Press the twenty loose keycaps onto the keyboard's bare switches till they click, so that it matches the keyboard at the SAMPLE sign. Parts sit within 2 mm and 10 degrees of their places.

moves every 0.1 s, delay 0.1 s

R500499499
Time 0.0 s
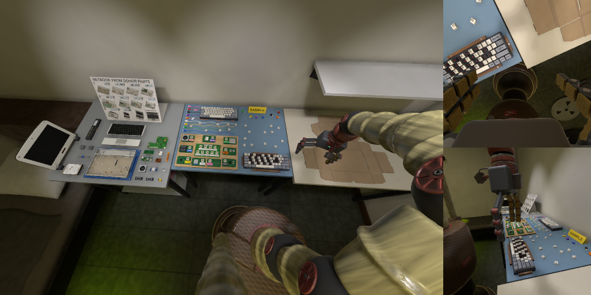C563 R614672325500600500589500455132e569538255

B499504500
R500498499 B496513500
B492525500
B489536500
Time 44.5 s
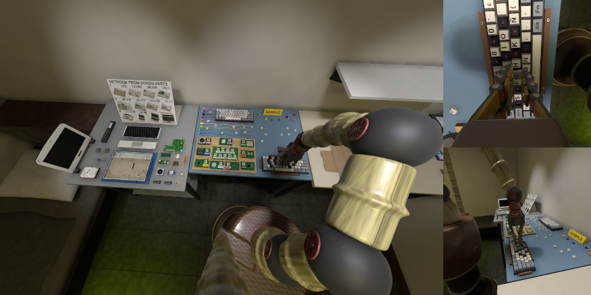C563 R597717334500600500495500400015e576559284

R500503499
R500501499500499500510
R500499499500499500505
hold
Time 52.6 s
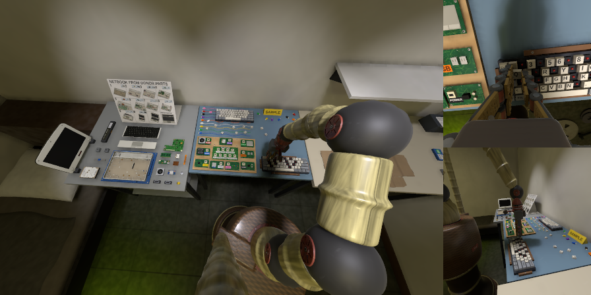C563 R577715341500600500600501492015e565557286

R501502496
hold
hold
hold
R500500498
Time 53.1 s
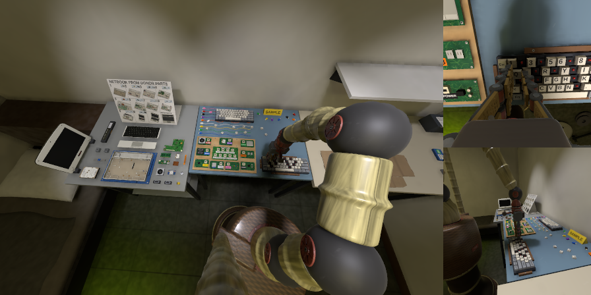C563 R578716340500600500600500494015e566558286

R501502498
R501504498
R501504499
R500503499
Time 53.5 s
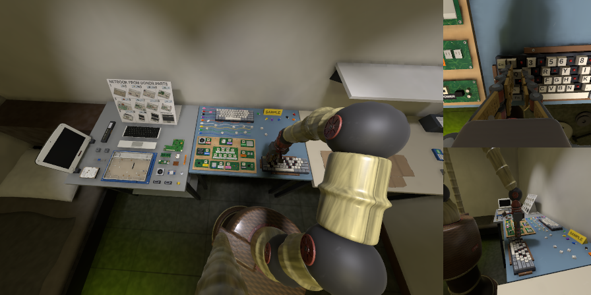C563 R578718340500600500600500494015e566559287

R500501499500500500510
R500500499500500500505
hold
hold
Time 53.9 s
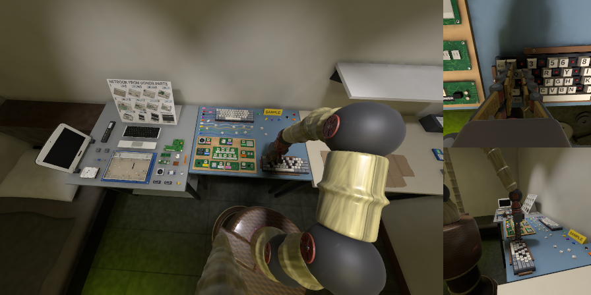C563 R578719340500600500600500494015e566559288

hold
hold
R501498498500500500489
R501497499
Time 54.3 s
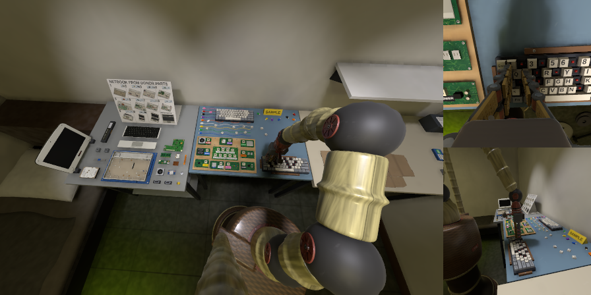C563 R578719340500600500600500494018e566559288

R500495499
hold
R500497499
hold
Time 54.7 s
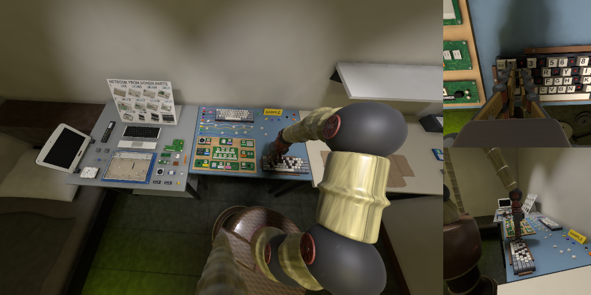C563 R578718340500600500600500494007e566559287

R501498499501500500493
hold
hold
R500499499
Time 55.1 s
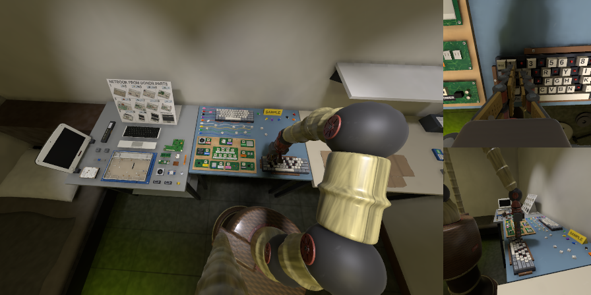C563 R578718340500600500600500494007e566559287

hold
hold
R500500499
R500505499
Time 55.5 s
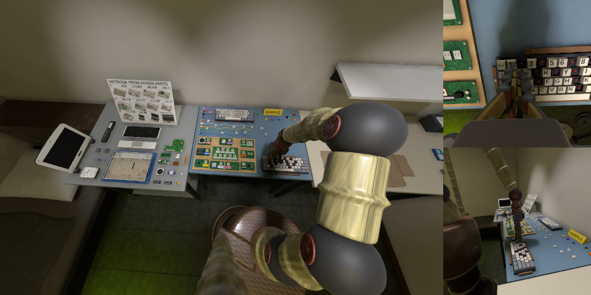C563 R578718340500600500600500494000e566559287

R501508499
R501509499
R501509498
hold
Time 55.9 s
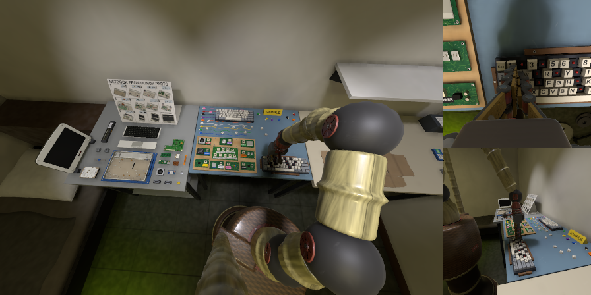C563 R578720341500600500600500494000e567560290

hold
R501501498
R501494499500500499520
R502489500500501499500
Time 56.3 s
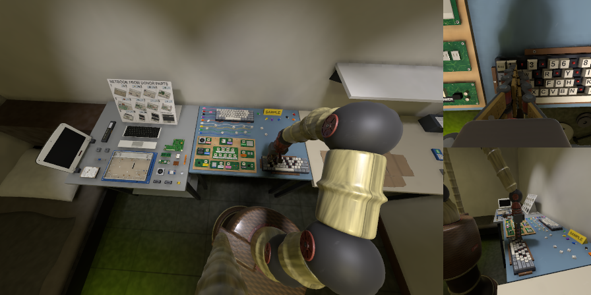C563 R578720341499600500600501494000e566560289

R503486503
R507486509500503500500
R513486518500505500500
R519490529500506500500
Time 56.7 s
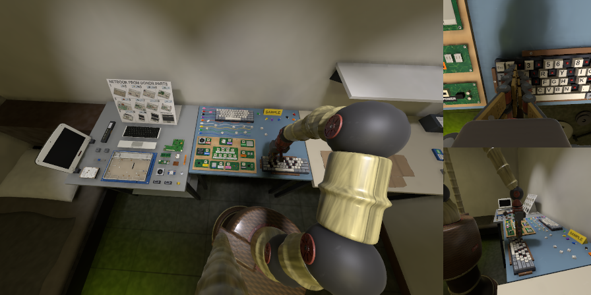C563 R580715344500600500600500491003e567558288

R524494537500506500500
R528497544500506500500
R530498547501506500500
R531498546501506500500
